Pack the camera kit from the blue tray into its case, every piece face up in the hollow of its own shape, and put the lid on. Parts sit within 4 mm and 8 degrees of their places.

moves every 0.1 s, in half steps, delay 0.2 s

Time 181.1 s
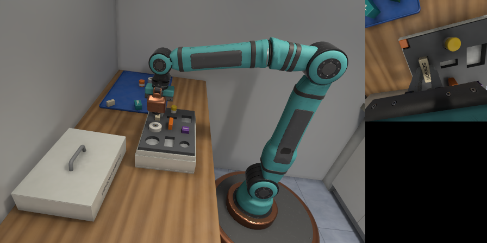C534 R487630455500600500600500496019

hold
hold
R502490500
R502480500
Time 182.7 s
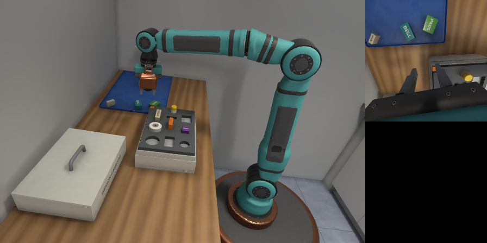C534 R469620485500600500599500517045

R450566585500480500500
R468578560500486500500
R482572532
R494558513
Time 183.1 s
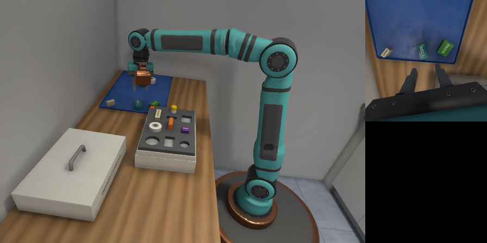C534 R460628502501600500596500529045

R499536504
hold
hold
R503500499
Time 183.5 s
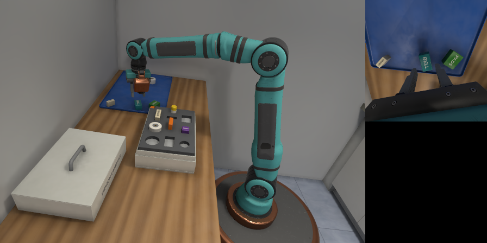C534 R458638505500600500595500531045

hold
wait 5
R501498496
hold
hold
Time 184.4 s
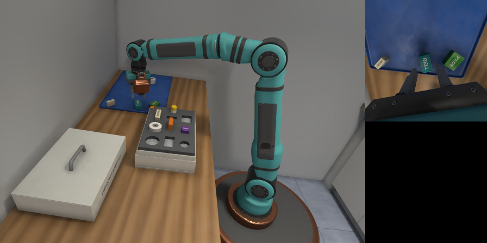C534 R458638505500600500595500531045

hold
hold
R500508500
R500520500501502503500
R500530500
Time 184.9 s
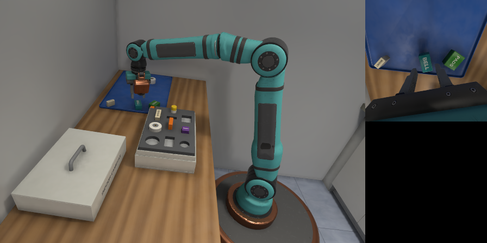C534 R458639504500600500595500531045

R500532500
R502530501
R500528500
R503526499
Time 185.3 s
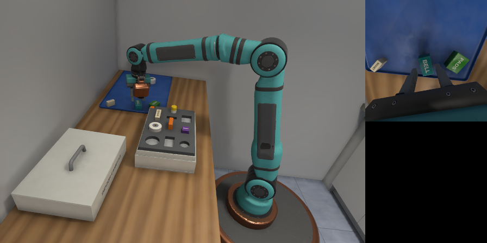C534 R458644505499600500595500530045

R503522499
R503514499
hold
hold
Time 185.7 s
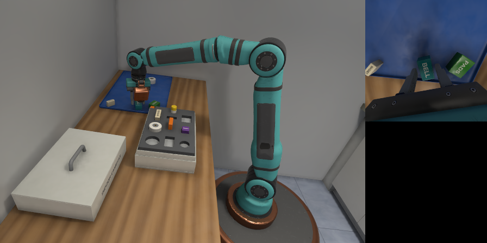C534 R458648505499600500595500530045

hold
R501498498500500500483
hold
hold
hold
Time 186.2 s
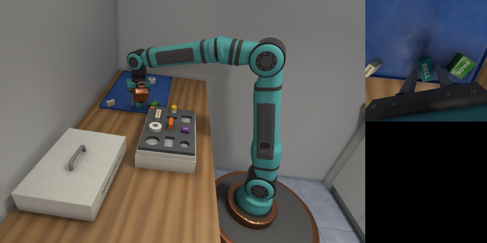C534 R458649505499600500595500530033

hold
R502498501500500500494
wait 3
R501484498
R501466498
R503436497500502500500
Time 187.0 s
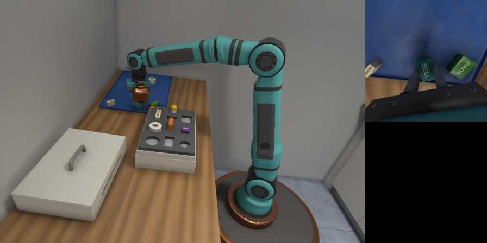C534 R458649505500600500595500530032

R505410491500504500500
R510388482500508500500
R516374469500510500500
R525374451500512500500
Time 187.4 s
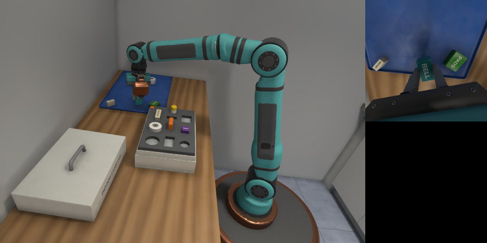C534 R458636504500600500596500528032

R535382433500512500500
R543402412500512500500
R552424395500512500500
R559448384498512500500
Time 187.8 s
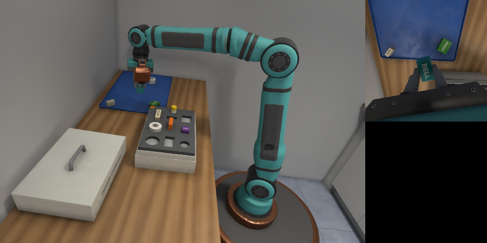C534 R463617494499600501598500522032

R562468378498512500500
R562484375498512500500
R564492373500512500500
R564496372500512500500
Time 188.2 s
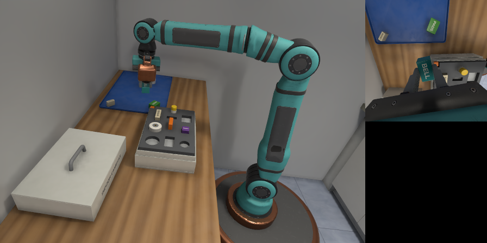C534 R472610474500600501599500515032

R563498371498512500500
R563498372498512500500
R565500372498512500500
R564500373498512500500
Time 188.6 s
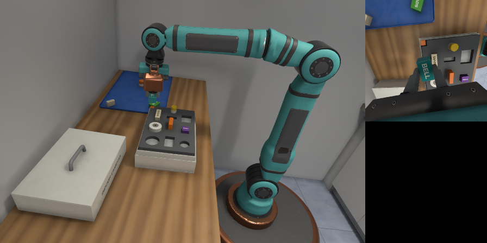C534 R482610453500600501600500508032

R564502372498512500500
R564504373498512500500
R563510376498512500500
R557520388
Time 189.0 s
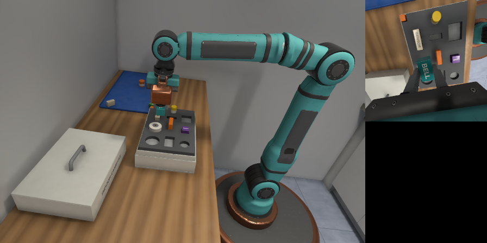C534 R493611432500600501600500501032

R547528408
R531532439
R517532468
R506522488
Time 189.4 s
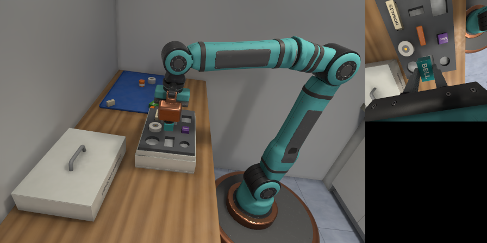C534 R501615415500600501600500497032

hold
R502502500
hold
hold
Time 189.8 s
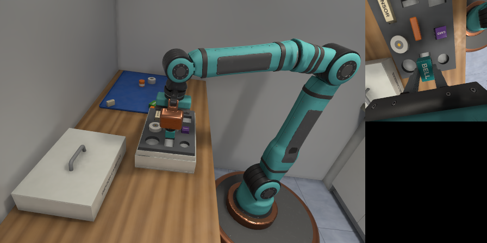C534 R501618414500600500600500497032

R502498500
R502504500
R502514500
R504530500
R502544500
R502548500
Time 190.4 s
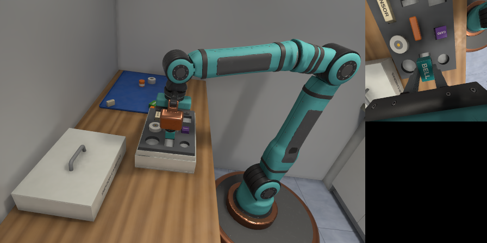C534 R501619414500600500600500497032

R502542500
R502536500
R502528500
R502520500
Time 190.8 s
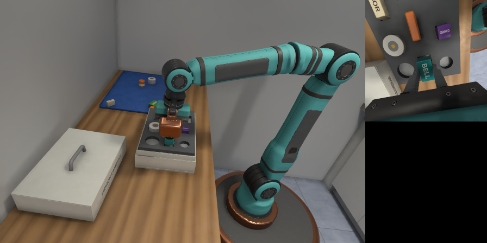C534 R501627414500600500600500497032

hold
hold
hold
R502502500500500500510
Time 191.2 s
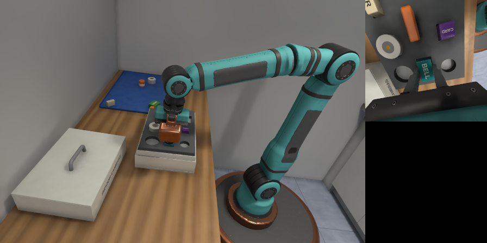C534 R501630414500600500600500497032

R502502502500500500506
hold
hold
R502490500
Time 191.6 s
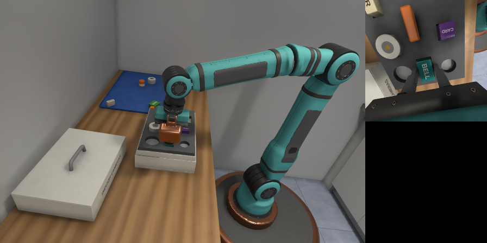C534 R501631414500600500600500497038

R502476500
R502460504
R500448514
R493448538500502500500
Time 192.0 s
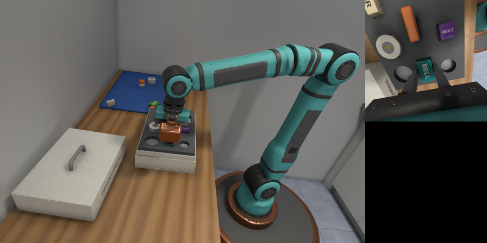C534 R501629414500600500600500497038

R484454572500506500500
R475468605500512500514
R471478627500516500500
R469486636500518500500
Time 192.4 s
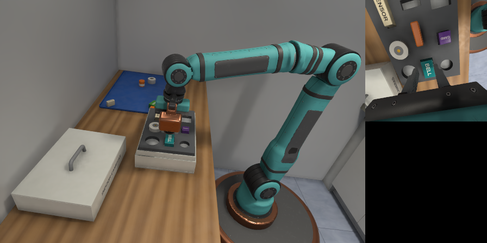C534 R499621424500600500600500494048

R469492641502518500500
R469496640502520500500
R468496641502520500500
R468498641502520500500
